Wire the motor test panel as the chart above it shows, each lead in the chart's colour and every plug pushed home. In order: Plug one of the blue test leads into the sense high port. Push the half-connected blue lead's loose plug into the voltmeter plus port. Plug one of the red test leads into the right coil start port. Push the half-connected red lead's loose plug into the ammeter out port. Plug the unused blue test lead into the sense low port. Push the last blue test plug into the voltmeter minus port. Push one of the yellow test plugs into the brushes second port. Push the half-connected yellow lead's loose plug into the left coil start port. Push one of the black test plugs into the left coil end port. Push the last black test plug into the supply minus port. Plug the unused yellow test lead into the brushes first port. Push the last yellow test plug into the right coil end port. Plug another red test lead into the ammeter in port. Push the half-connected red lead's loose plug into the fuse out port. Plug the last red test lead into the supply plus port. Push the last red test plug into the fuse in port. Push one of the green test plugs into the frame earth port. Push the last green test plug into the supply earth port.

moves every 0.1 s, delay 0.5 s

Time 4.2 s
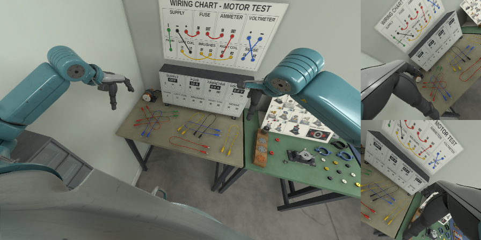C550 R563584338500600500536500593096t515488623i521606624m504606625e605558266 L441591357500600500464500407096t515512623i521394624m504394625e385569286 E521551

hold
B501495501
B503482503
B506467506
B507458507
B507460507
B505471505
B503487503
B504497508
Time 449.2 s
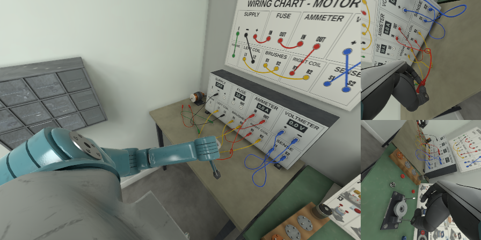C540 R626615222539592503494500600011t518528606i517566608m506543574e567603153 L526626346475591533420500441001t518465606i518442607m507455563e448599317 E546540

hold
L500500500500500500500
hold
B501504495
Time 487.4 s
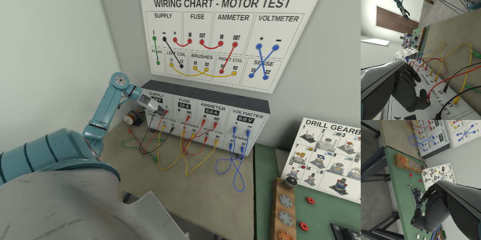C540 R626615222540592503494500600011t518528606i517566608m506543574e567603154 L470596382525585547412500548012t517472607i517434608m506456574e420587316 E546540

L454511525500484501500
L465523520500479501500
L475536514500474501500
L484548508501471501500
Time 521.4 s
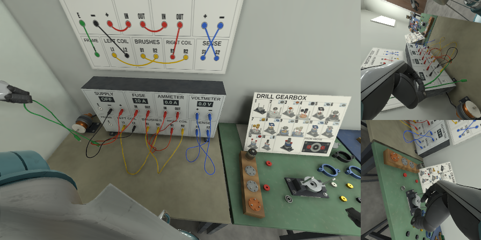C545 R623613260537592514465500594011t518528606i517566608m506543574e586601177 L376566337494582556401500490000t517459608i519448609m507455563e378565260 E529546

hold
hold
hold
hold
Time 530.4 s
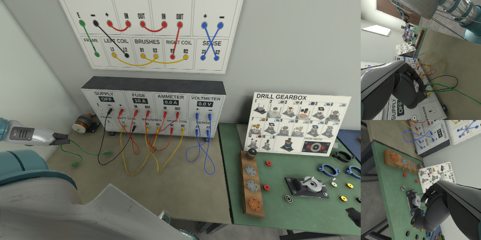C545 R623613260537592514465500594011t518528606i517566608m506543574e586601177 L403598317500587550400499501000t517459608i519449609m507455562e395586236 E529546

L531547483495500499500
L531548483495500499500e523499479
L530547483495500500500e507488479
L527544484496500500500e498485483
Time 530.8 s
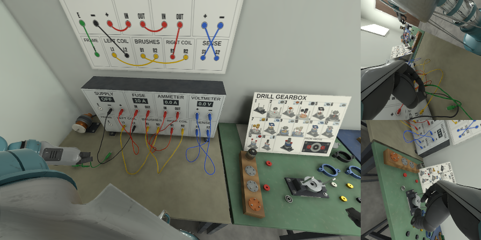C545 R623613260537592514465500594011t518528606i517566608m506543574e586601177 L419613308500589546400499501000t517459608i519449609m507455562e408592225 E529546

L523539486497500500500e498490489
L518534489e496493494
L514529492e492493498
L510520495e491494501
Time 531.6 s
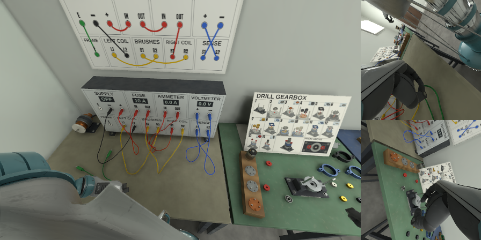C545 R623613260537592514465500594011t518528606i517566608m506543574e586601177 L441649296500593537400500501000t517459608i519449609m507455562e416588213 E529546

Lt503485489i503514489
Lt503486490i503513490m499500500
Lt502492493i502507493m500501504
Lt501503497i500495497m500504508
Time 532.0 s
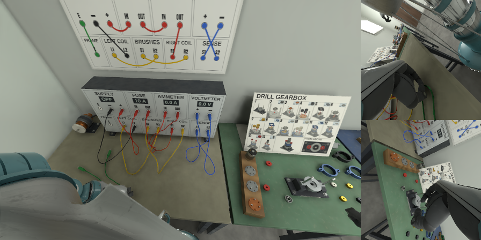C545 R623613260537592514465500594011t518528606i517566608m506543574e586601177 L443653295500593537400500501000t517459608i519449609m507455562e415587213 E529546

Lt501511500i499487499m500501508
Lt500514502i498486501m500500509
Lt500510502m500500506
Lt500504499i499497500m500500504
hold
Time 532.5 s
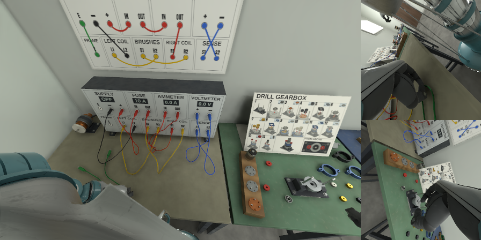C545 R623613260537592514465500594011t518528606i517566608m506543574e586601177 L443653295500593537400500501000t517459607i519448608m506455563e415587213 E529546

Lt500500499
hold
hold
L500497500e495497501
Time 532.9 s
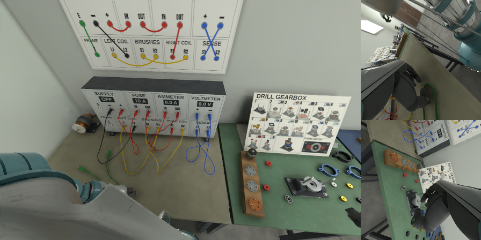C545 R623613260537592514465500594011t518528606i517566608m506543574e586601177 L443653295500593537400500501012t518472607i517434608m507457573e415587213 E529546

L500492500e489493501
L500486500e485489501
L500482500e487489500
L500480500e492491498
L500480500e496494498
L500484500
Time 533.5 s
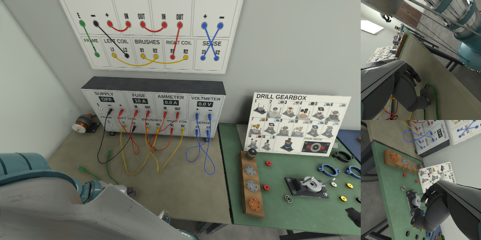C545 R623613260537592514465500594011t518528606i517566608m506543574e586601177 L443651295500593537400500501012t518472606i517434608m506456574e412586213 E529546

L500489500
hold
hold
hold
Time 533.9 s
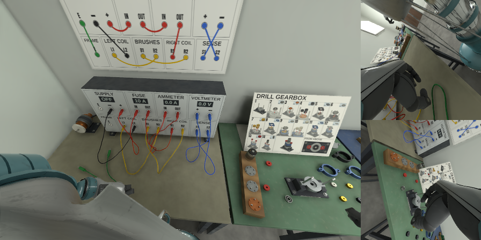C545 R623613260537592514465500594011t518528606i517566608m506543574e586601177 L443643295500593537400500501012t518472606i517434608m506456574e408582213 E529546

L491500502501499500500
L479500504502498500500
L463501506504496500500
L451502508505494500500
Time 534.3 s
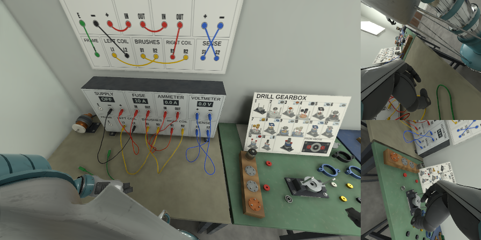C545 R623613260537592514465500594011t518528606i517566608m506543574e586601177 L443640295500593537400500501012t518472606i517434608m506456574e408581212 E529546

L443502510506494500500e494495501
L440502513506494501500
L442504520506495501500
L446505527505497501500e490515526
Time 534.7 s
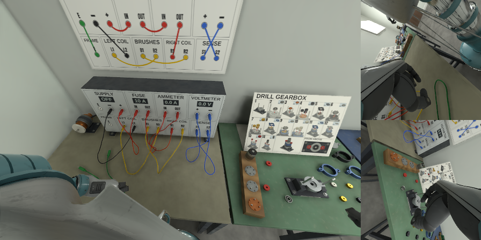C545 R623613260537592514465500594011t518528606i517566608m506543574e586601177 L434640297499592540400500497012t518472606i517434608m506456574e406578212 E529546

L453505534505498501500e492521533
L461506539504499501500e488518539
L475506542
L487505543501499501500
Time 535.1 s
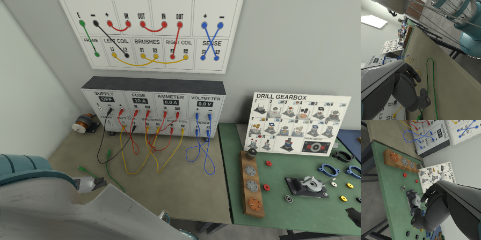C545 R623613260537592514465500594011t518528606i517566608m506543574e586601177 L409641303495588547401500489012t518472606i517434608m506456574e402578215 E529546

L497505542
L503505538
L504503530
L502502520
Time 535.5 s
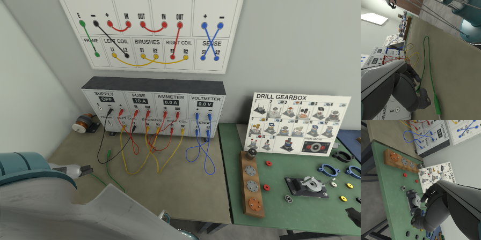C545 R623613260537592514465500594011t518528606i517566608m506543574e586601177 L393643319495585552401501488012t518472606i517434608m506456574e397585231 E529546

L501501509
hold
hold
hold
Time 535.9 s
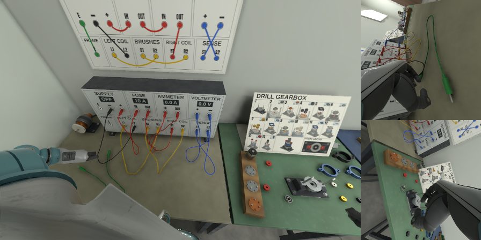C545 R623613260537592514465500594011t518528606i517566608m506543574e586601177 L393645335494585552401500487012t518472606i517434608m506456574e394588245 E529546

hold
L496501502
L491502506
L485503511
L482505515
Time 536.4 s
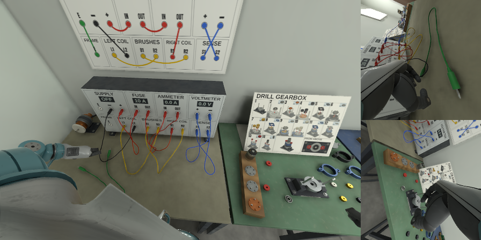C545 R623613260537592514465500594011t518528606i517566608m506543574e586601177 L393646337493585553401500487012t518472606i517434608m506456574e394588247 E529546

L486505521
L494506525
L503507526
L510506524500499501500
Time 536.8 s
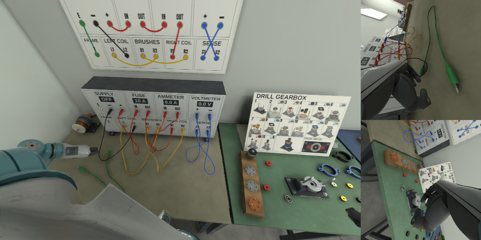C545 R623613260537592514465500594011t518528606i517566608m506543574e586601177 L389646339493585552401500487012t518472606i517434608m506456574e393588251 E529546

L517504517
L522503510
L525502504
L525501500
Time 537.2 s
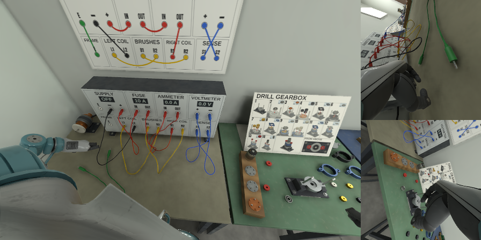C545 R623613260537592514465500594011t518528606i517566608m506543574e586601177 L386649349494585553401500487012t518472606i517434608m506456574e393588263 E529546

L523500497
L521500496
L520500496
L519500496
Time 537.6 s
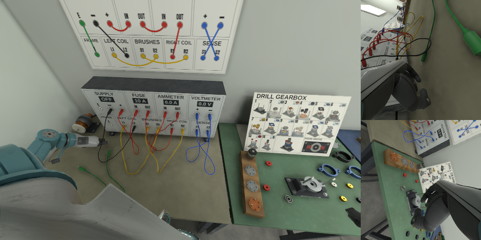C545 R623613260537592514465500594011t518528606i517566608m506543574e586601177 L395650354492585552401499487012t518472606i517434608m506456574e395591265 E529546

L514501496
L509501497
L504500499
hold
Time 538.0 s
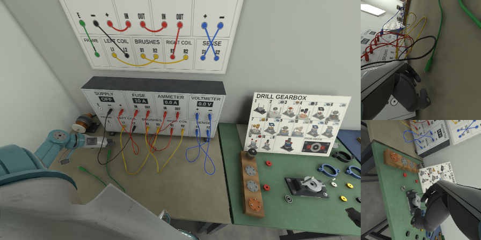C545 R623613260537592514465500594011t518528606i517566608m506543574e586601177 L404650353492585553401499486012t518472606i517434608m506456574e397593261 E529546

hold
hold
L500501495
L501502489
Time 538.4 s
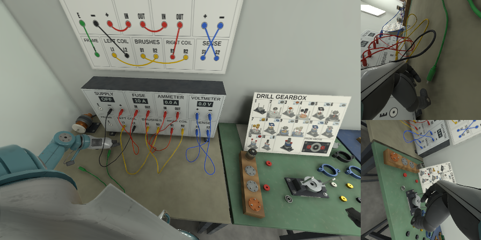C545 R623613260537592514465500594011t518528606i517566608m506543574e586601177 L408651352492585552401500486012t518472606i517434608m506456574e398593259 E529546

L501502484
L502503482
L502504484500500499500
L501505487
L501505491
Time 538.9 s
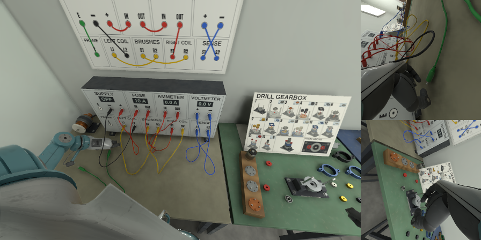C545 R623613260537592514465500594011t518528606i517566608m506543574e586601177 L408651350493585553401500487012t518472606i517434608m506456574e398593256 E529546

L501505494
L501504497
L500504499
hold
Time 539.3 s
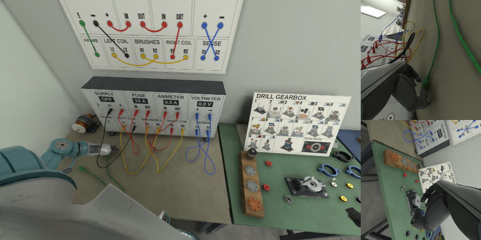C545 R623613260537592514465500594011t518528606i517566608m506543574e586601177 L409653343493585553401500487012t518472606i517434608m506456574e399594250 E529546

hold
Lt500497501i500502501
Lt500495501i500504501
hold
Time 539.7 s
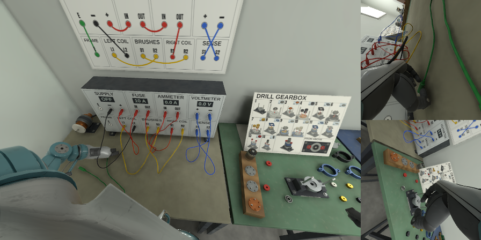C545 R623613260537592514465500594011t518528606i517566608m506543574e586601178 L409654342493585553401500487012t517472606i517434607m506456574e399594249 E529546

Lt501497500i501505500
Li501505500
Lt501499500i501505500
Lt500498500i500504501
Lt501500500i500500501
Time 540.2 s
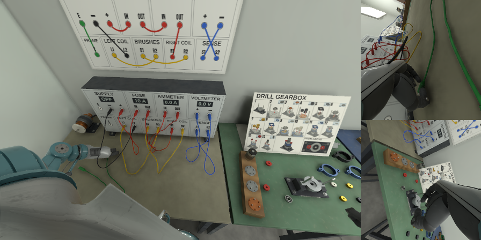C545 R623613260537592514465500594011t518528606i517566608m506543574e586601178 L409654342493585553401501487007t517468607i518437608m506456574e399594249 E529546

Lt501498498i500503498m500500499
Lt501494496i501506496m500500497
L500502500t502491495i502509495
L500498500m500500497
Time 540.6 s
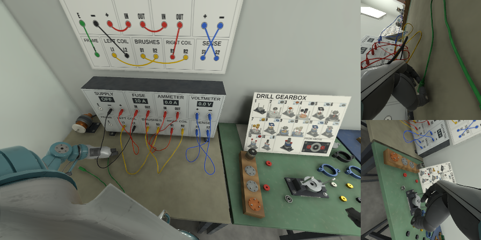C545 R623613260537592514465500594011t518528606i517566608m506543574e586601178 L409654342493585553401501487003t517466607i518441608m506456574e399594249 E529546

L500493501500501500500t501491496i501509496m500500497
L498485506500503500500t500492497i501508497m500500497
L495478512499505500500t500495499i501505499m500500497
L492474521498508500500t500496499i501503499m500500497
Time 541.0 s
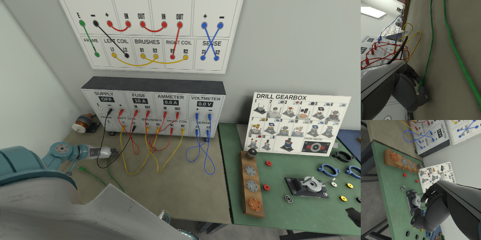C545 R623613260537592514465500594011t518528606i517566608m506543574e586601177 L409654342493585553401500487002t517466605i519442606m507456571e399594249 E529546

L491474528498510500500m500500497
L491478531498509500500t500496498i500504498m500500497
L493484531499508500500t500495498i500505498
L496490529499506500500m500499498
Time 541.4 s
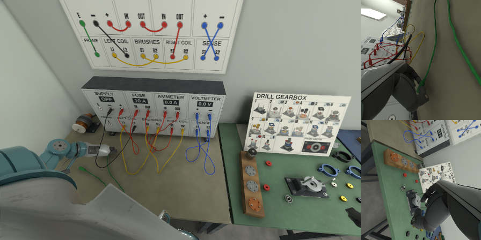C545 R623613260537592514465500594011t518528606i517566608m506543574e586601177 L409648344495585552400500490001t518466606i519443607m507456568e396592252 E529546

L498493527
L499496521500502501500
L499497514
hold
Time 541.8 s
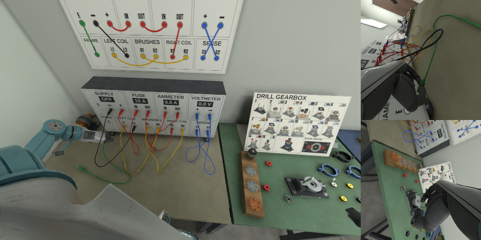C545 R623613260537592514465500594011t518528606i517566608m506543574e586601177 L405639356502586550400501504001t517466606i518442608m507456564e392587268 E529546

L499499502500500500500
hold
hold
hold
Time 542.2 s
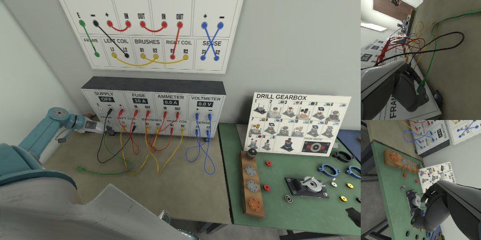C545 R623613260537592514465500594011t518528606i517566608m506543574e586601177 L405637365504587550400500508002t517466606i518443608m507455563e392584279 E529546

hold
hold
L501501501499501500500
L501501502496502500500
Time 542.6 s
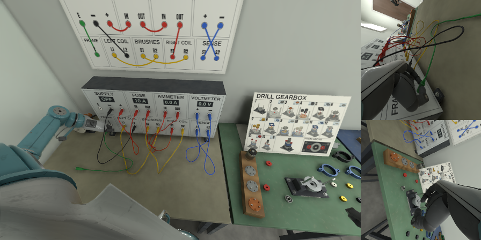C545 R623613260537592514465500594011t518528606i517566608m506543574e586601177 L404637366504587550400500508002t517466606i518443608m507455563e392584279 E529546

L500500503495503500500
L500500504495503500500
L500500504496502501500
L500500505
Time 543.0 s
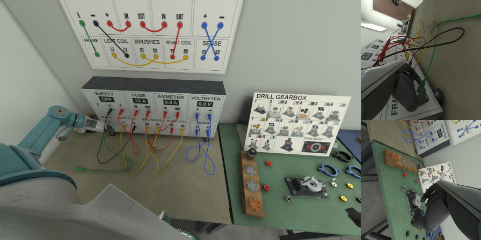C545 R623613260537592514465500594011t518528606i517566608m506543574e586601177 L405637366504587549400500508002t517466606i518443608m507455563e392584280 E529546

L500500506
L500500506
L501500505
L501500504i501506497
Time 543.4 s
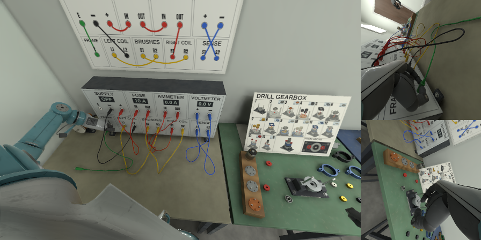C545 R623613260537592514465500594011t518528606i517566608m506543574e586601177 L405637367505590543401500512002t517466606i518443608m507455563e393581286 E529546

Lt500494497i501507496
Lt500492497
Lt501491496i502508495
L500499503t501487494i503512493
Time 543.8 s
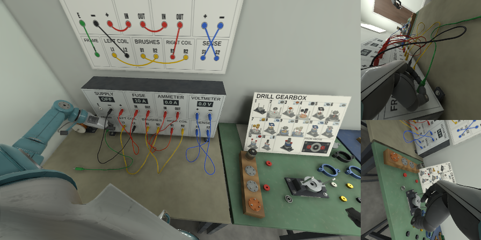C545 R623613260537592514465500594011t518528606i517566608m506543574e586601178 L405637369505590542401500512002t518466606i518443608m507455563e394581288 E529546

L500499505501502500500t502479487i504519487m500500501
L500499507501503500500t503474483i506523483
L500499508500503500500t503474482i506523482
L500499508500502500500i506524482m500500499
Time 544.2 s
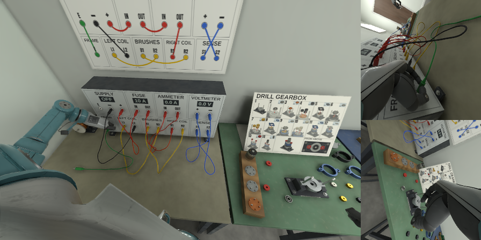C545 R623613260537592514465500594011t518528606i517566608m506543574e586601178 L405638370505590542401500512002t518466606i519443607m507455563e394581289 E529546

L499498510501502500500
L499498511501503500500
L500498513501503500500
L500497514501502500500
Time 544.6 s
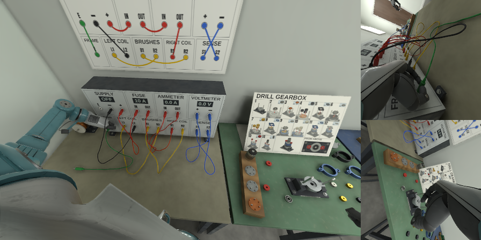C545 R623613260537592514465500594011t518528606i517566608m506543574e586601178 L405638371507590542401500516001t519465607i518443607m507455564e395580291 E529546

L500497514501502500500
L500498514501502500500
hold
hold
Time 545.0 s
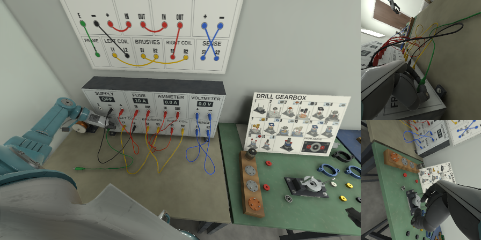C545 R623613260537592514465500594011t518528606i517566608m506543574e586601178 L405638373509591541402500520000t522463605i518442608m507455563e397579296 E529546

hold
L500502502500500500500
hold
hold
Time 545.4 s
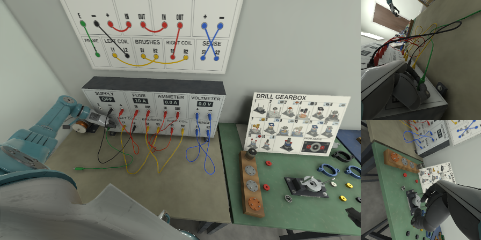C545 R623613260537592514465500594011t518528606i517566608m506543574e586601178 L405638374510591541403500524000t523462604i518442608m507455563e399578300 E529546

hold
L500501501500500500500
hold
hold
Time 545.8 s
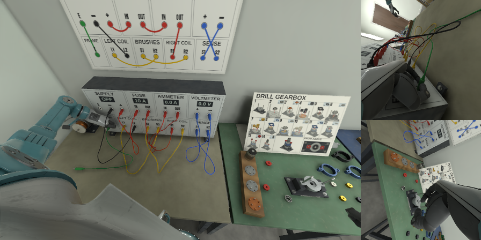C545 R623613260537592514465500594011t518528606i517566608m506543574e586601178 L405638373510591541403500524000t522462604i518442608m507455563e398578299 E529546

hold
L500500500
hold
hold
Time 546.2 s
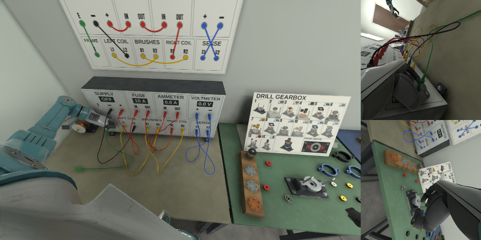C545 R623613260537592514465500594011t518528606i517566608m506543574e586601178 L405638373510591541403500524000t522462604i518442608m507455563e398578299 E529546

hold
hold
L500500504t500488493i503514492
L501498509501499500500t501500500i500501500
L501497511502499500500t500501500i500499500
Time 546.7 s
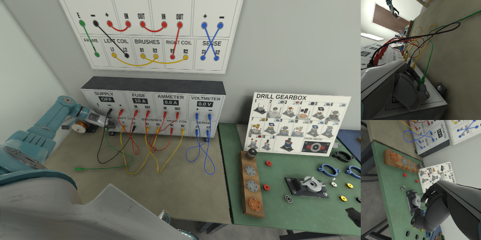C545 R623613260537592514465500594011t518528606i517566608m506543574e586601177 L405638373510591541403500524000t522462604i518442608m507455563e398578298 E529546

Lt498502501
L501499506t498502500i500499499
Lt499503500i500499499
Lt497508502i499494499m500501505
Lt495510503i499494499m500501506
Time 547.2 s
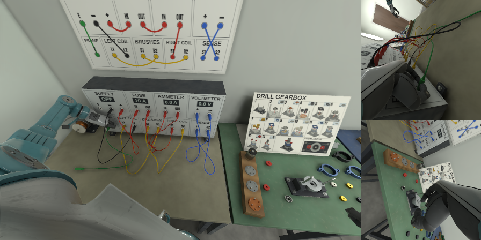C545 R623613260537592514465500594011t518528606i517566608m506543574e586601178 L405637375510591541403500523000t524463604i518441609m507455563e399577300 E529546

Lt494510503i500496500m501502508
Lt492509501i500499500m500500510
Lt491508501i500501500m500499510
Lt490506501m499497510
